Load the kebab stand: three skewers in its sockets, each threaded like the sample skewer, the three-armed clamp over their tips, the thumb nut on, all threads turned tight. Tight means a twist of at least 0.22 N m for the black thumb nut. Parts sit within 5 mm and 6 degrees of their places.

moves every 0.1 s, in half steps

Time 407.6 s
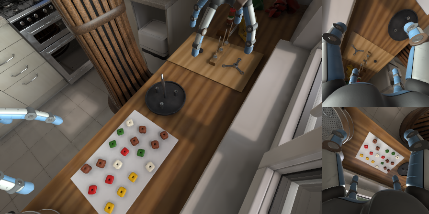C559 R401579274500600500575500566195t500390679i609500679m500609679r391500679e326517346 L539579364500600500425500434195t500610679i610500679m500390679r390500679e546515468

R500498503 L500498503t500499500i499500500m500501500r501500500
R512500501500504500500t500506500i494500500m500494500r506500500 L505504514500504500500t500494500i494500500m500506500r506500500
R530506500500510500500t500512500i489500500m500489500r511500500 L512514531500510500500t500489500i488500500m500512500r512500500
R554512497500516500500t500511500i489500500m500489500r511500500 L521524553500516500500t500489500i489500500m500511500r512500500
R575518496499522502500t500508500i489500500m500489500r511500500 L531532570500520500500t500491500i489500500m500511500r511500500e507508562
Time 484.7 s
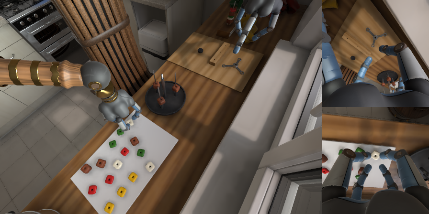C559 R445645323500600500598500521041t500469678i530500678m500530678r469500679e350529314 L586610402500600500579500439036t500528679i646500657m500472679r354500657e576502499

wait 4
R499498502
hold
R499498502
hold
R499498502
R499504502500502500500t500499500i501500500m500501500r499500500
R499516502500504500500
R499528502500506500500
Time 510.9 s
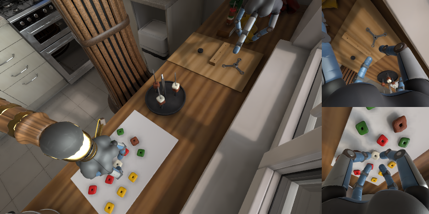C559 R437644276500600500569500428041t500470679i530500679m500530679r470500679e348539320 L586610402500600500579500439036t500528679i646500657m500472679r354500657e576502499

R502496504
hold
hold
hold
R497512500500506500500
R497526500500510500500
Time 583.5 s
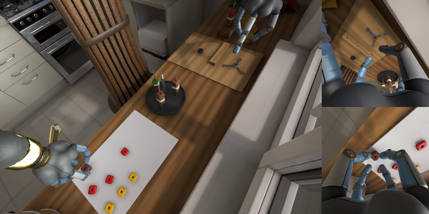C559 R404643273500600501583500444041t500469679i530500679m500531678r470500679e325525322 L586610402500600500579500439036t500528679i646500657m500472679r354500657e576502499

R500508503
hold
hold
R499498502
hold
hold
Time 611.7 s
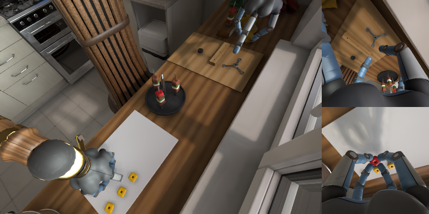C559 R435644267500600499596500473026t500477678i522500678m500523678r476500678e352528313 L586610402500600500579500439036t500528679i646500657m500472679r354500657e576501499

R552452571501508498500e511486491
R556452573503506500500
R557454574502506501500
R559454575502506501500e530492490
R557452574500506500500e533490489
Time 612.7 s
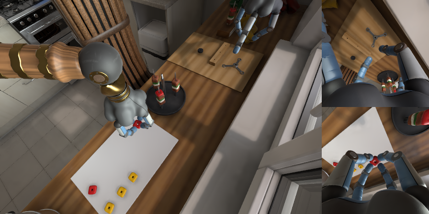C559 R466619308500600499592500460026t500477678i522500678m500523678r476500678e365521309 L586610402500600500579500439036t500528679i646500657m500472679r354500657e576502499

R557456574503506500500e558496495
R557458574502506501500e564500497
R559464578500506500500e570502499
R560472581500506500500e572504503
R561478579501506498500e576508508
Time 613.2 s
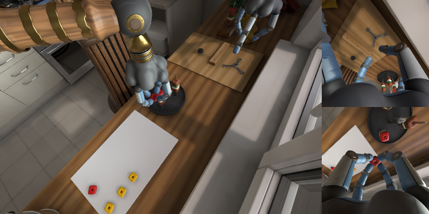C559 R483608329500600499589500454026t500477678i522500678m500523678r476500678e382520308 L587610402500600500579500439036t500528679i646500657m500472679r354500657e576502499

R561486579501508498500e579512513
R560494581500508500500e581516517
R556498576500506500500e577514519
R550504567501504498500e569514521
R538506553501504498500e553514519
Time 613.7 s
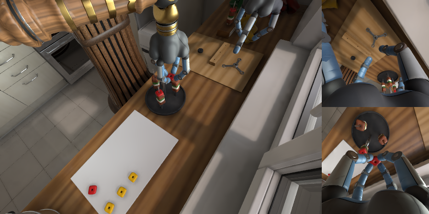C559 R499607350500600500586500449026t500477678i522500678m500523678r476500678e402524313 L587611402500600500579500439036t500528679i646500657m500472679r354500657e576501499

R526506539e540512517
R515502523i492499496m499491495r509499496
R508502513
R501500506501502498500
hold
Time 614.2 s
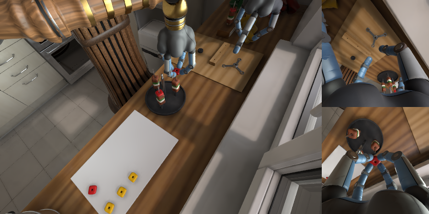C559 R504608357500600500585500447026t500477678i522499678m500523677r476500678e408526316 L587611402500600500579500439036t500528679i646500657m500472679r354500657e576501499

hold
hold
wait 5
R494500498
hold
hold
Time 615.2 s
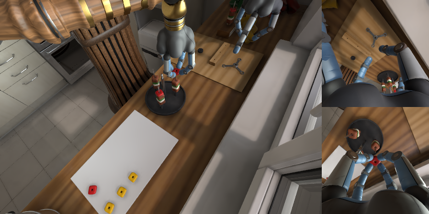C559 R504608357500600501585500447026t500477678i522499678m500523677r476500678e408526316 L587611402500600500579500439036t500528679i646500657m500472679r354500657e576501499

hold
R495498504i491501496m498492497
R494500508
R496502509
R495504511
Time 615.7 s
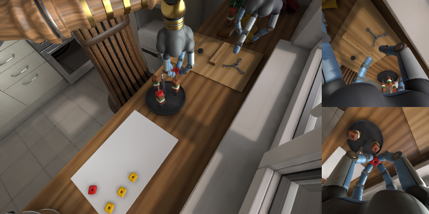C559 R503609358500600501585500447026t500477678i522500678m499523678r476500678e408526316 L587611402500600500579500439036t500528679i646500657m500472679r354500657e576501499

R493504510
R494504508
R494506508
R496506509i492499496m500491496
R496506509
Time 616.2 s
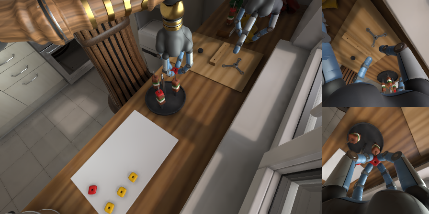C559 R502611360500600501585500447026t500477678i522499678m500523678r476500678e408528317 L587611402500600500579500439036t500528679i646500657m500472679r354500657e576501499

R495506506
R496508502
R497510500
R497510500
R497508500
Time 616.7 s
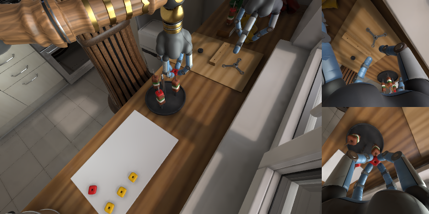C559 R502614361500600501585500447026t500477678i522499678m500523678r476500678e408529317 L587611402500600500579500439036t500528679i646500657m500472679r354500657e576501499

hold
hold
hold
R497514500e508500503
R498532499
R498540499
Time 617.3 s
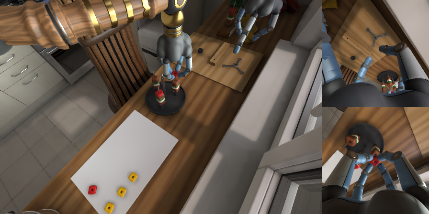C559 R502618361500600501585500447026t500477678i522499678m500523678r476500678e408530318 L587610402500600500579500439036t500528679i646500657m500472679r354500657e576501499

R499540502
R497532500
R497522500
R497510500498500499500
hold
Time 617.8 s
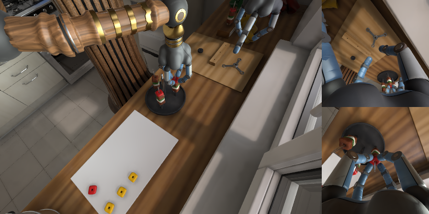C559 R503626361500600500585500447026t500477678i522499678m500523678r476500678e408535320 L587611402500600500579500439036t500528679i646500657m500472679r354500657e576501499

hold
R497500500t500503499i496500498m500496498r505500498
Rt500501500i499500500m500499500r501500500
Rt500499500i501500500m500501500r499500500
R497498500t500498500i501500500m500502500r498500500
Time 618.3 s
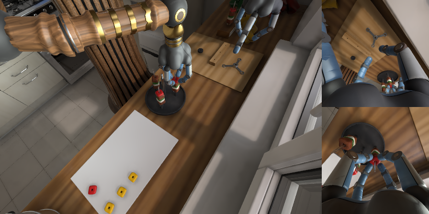C559 R503626361500600500585500447029t500475678i524499678m500524678r475500678e408535320 L587611402500600500579500439036t500528679i646500657m500472679r354500657e576501499

R497496500t500498499i502500499m500502499r498500499
R497492500t500497500i503500500m500503500r497500500
R497472500t500497500i503500500m500503500r497500500e508484493
R496450499t500497501i504500501m500504501e507474488
R494430495500504500500i504501501r498500501e501470486
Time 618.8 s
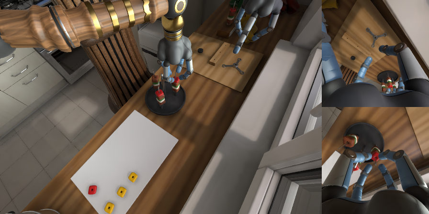C559 R502618361500600500585500447037t500471678i528499678m500528678r471500678e408531318 L587611402500600500579500439036t500528679i646500657m500472679r354500657e576502499

R487424488500510500500t500498501m500503501r498500501e493466482
R471438469502512501500
R452458447502514501500
R438478430500518500500t500499500i501500500
R431488422500518500500e420492481
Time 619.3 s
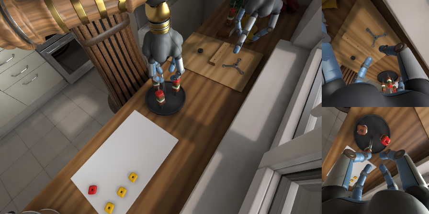C559 R492605347501600500576499435041t500470679i530500679m500530679r470500679e395526312 L587611402500600500579500439036t500528679i646500657m500472679r354500657e576501499

R429496418502518501500e422490485
R429502418500518503500e421492489
R430508419499518502500e425496494
R430514419499518502500e424500499
R429520421500518500500e430504504
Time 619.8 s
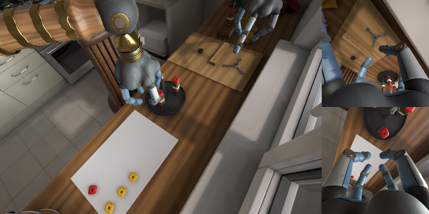C559 R473607324500600500564500423042t500469679i530500679m500530679r470500679e372524310 L587611402500600500579500439036t500528679i646500657m500472679r354500657e576502499

R431526422500518500500e435506507
R432532423499518502500e441508509
R432534423499518502500e447508511
R434534424498518499500e451508513
R434534424498518499500e456508513
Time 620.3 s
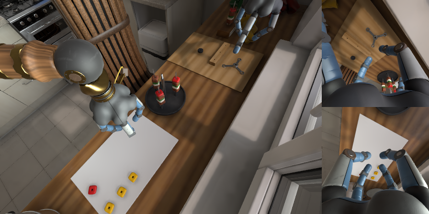C559 R455617302500600500550500413042t500469679i530500679m500530679r470500679e354526312 L586610402500600500579500439036t500528679i646500657m500472679r354500657e576501499

R434536424499518502500e463510513
R434536424499518502500e469510512
R434534424498518499500e471510513
R436534426498518499500e476510512
R434534424497518500500e483510510
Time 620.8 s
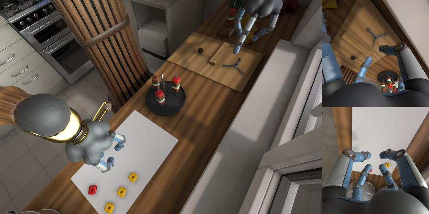C559 R437627281500600500534500406042t500469679i530500679m500530679r470500679e343528316 L586610402500600500579500439036t500528679i646500657m500472679r354500657e576501499

R434536424497518500500e489512509
R436534426500518500500e498512506
R436532426500518500500e501510506
R439532431497516500500e505510504
R446530438497514500500e510512503
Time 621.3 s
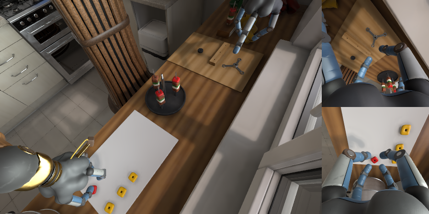C559 R420637260500600501518501402042t500469679i530500679m500530679r470500679e340531318 L586610402500600500579500439036t500528679i646500657m500472679r354500657e576502499

R457526454497512500500e514512501
R471524469497510500500e516510499
R486522485497506500500
R497520498
hold
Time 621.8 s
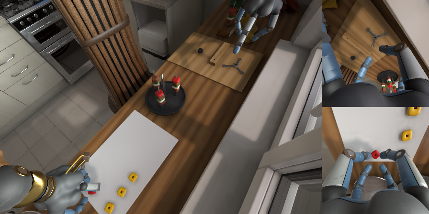C559 R415644253500600500512500401042t500469679i530500679m500530679r470500679e343534319 L586610402500600500579500439036t500528679i646500657m500472679r354500657e576502499

hold
R500498503
hold
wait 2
R502496504
hold
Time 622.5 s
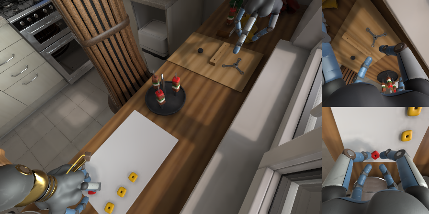C559 R415644253500600500512500401042t500469679i530500679m500530679r470500679e343535319 L586610402500600500579500439036t500528679i646500657m500472679r354500657e576502499

hold
R500498503
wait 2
R499510502500506500500
R499524502500510500500
R500532503500512500500
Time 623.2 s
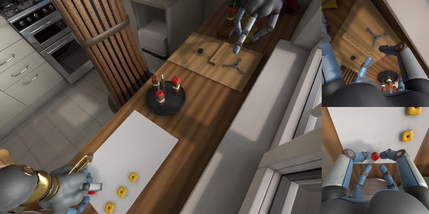C559 R415647254500600500508500400042t500469679i530500679m500530679r470500679e344536320 L586610402500600500579500439036t500528679i646500657m500472679r354500657e576502499

R498532503500510500500
R498528503498506499500
R497518500
R499508502
hold
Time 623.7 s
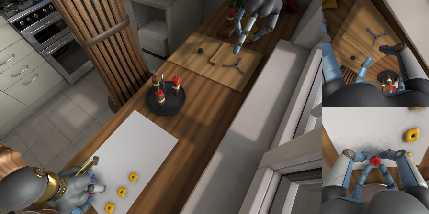C559 R415653254500600500503500400042t500469679i530500679m500530679r470500679e347540321 L586610402500600500579500439036t500528679i646500657m500472679r354500657e576502499

hold
R500502503
R500504503
Rr499501500
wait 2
Rt500505500i495500500m500495500r505500500
hold
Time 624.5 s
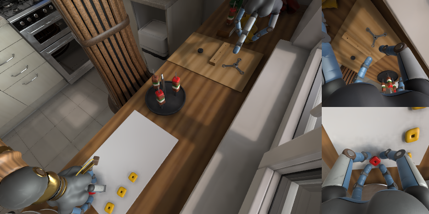C559 R415654254500600500503500400040t500470679i530500679m500530679r470500679e347540321 L586610402500600500579500439036t500528679i646500657m500472679r354500657e576502499

Rt500505500i495500500m500495500r505500500
Rt500504500i495500500m500495500r505500500
Rt500503499i496500498m500495498r504500498
Rt500505497i492500496m500491496r508500496
Rt500507496i489500494m500489494r511500494
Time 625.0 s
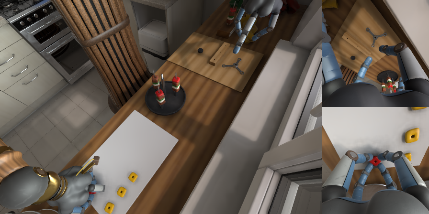C559 R415654254500600500503500400027t500477678i523500678m500523678r476500678e347540321 L586610402500600500579500439036t500528679i646500657m500472679r354500657e576502499

Ri490500495r510500495
R499490504i491500496e506490492
R501470506m500491496
R507456518
R519458539
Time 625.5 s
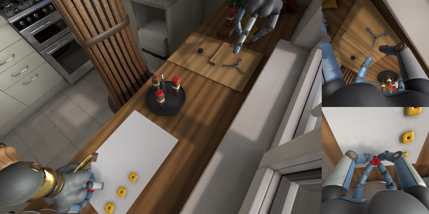C559 R417648256500600499503499400026t500477678i523500678m500523678r477500678e344537321 L586610401500600500579500439036t500528679i646500657m500472679r354500657e576502499

R531466562
R543468581502502501500e490498503
R549466588e496496499
R550468591
R550468591503502500500e504504501
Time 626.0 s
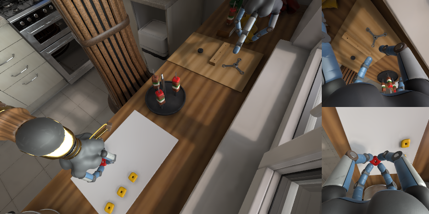C559 R429639279500600499501499400026t500477678i523500678m500523678r477500678e338537322 L586610402500600500579500439036t500528679i646500657m500472679r354500657e576502499

R550468591e510502497
R549468593e515504496
R549468593502502501500e520508497
R548466590e525510496
R548468590e531510495
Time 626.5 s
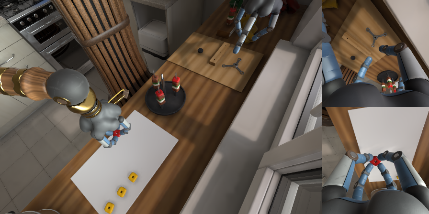C559 R442630304500600499500499400026t500477678i523500678m500523678r477500678e341538322 L586610402500600500579500439036t500528679i646500657m500472679r354500657e576502499

R550468591e536510494
R550468591i491501496m499491496r509499496e539512494
R548468590500502500500e545514493
R548468590e551516495
R548466590e557516497
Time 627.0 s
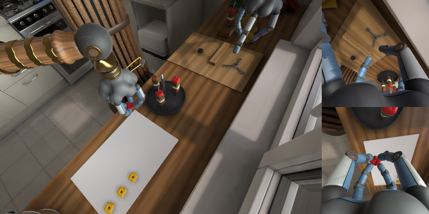C559 R456621329500600499499499400026t500477678i523500678m500523678r477500678e351542321 L586610402500600500579500439036t500528679i646500657m500472679r354500657e576502499

R548466590503502500500e561516498
R547468591e567516497
R547470591e573516499
R546470586500500500500e575516503
R543470581e572514506
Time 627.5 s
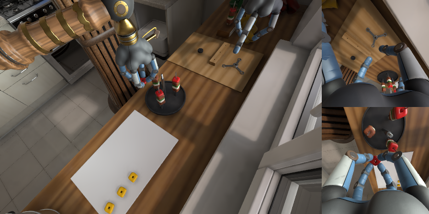C559 R470612354500600500497500400026t500477678i523500678m500523678r477500678e369546321 L587610402500600500579500439036t500528679i646500657m500472679r354500657e576502499

R536474569e564512507
R525482553500502500500e551508505
R517486537
R509490521
R502496511
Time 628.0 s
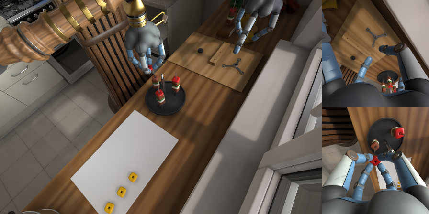C559 R476608365499600499496499400026t500477678i523500678m500523678r477500678e381548323 L587611402500600500579500439036t500528679i646500657m500472679r354500657e576502499

R499498504
R499498502501500498500
hold
hold
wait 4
R496500499
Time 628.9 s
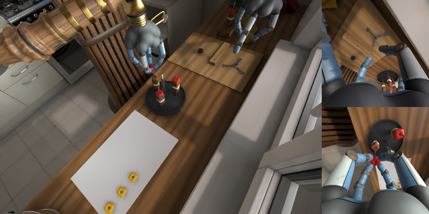C559 R476608365500600500496500400026t500477678i523500678m500523678r477500678e381549323 L587611402500600500579500439036t500528679i646500657m500472679r354500657e576502499

R494500498
hold
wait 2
R499500502
R501502506
R502504507
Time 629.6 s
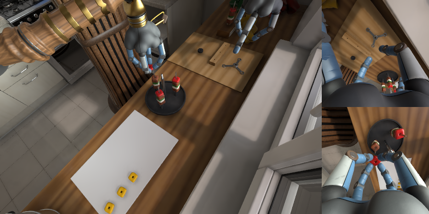C559 R476608366500600500496500400026t500477678i523500678m500523678r477500678e381549323 L587611402500600500579500439036t500528679i646500657m500472679r354500657e576502499

R504504508
R505506506
R504506505
R501506506
R501508506
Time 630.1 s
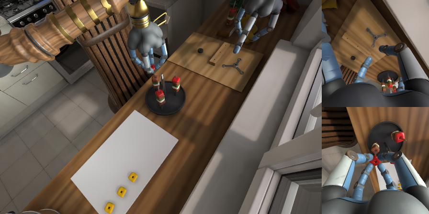C559 R478610367500600500496500400026t500477678i523500678m500523678r477500678e383550324 L587611402500600500579500439036t500528679i646500657m500472679r354500657e576502499

R501508506
R500508503
R497510500
R496510499
R497510500
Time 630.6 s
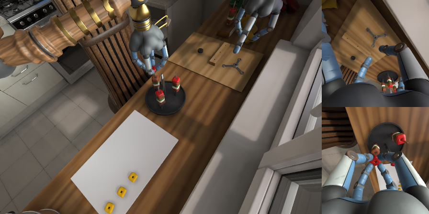C559 R478613368500600500496500400026t500477678i523500678m500523678r477500678e383551325 L587611402500600500579500439036t500528679i646500657m500472679r354500657e576502499

hold
hold
hold
R497514500
R499532502e502504504
